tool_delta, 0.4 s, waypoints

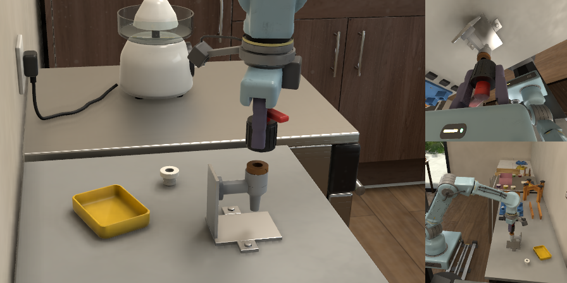R 74 355 851, 0 100 -1, 19 1 98, 36. Camera 495, 1 41 91, 100 -3 0

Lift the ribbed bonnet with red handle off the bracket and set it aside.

R484573545500499522464
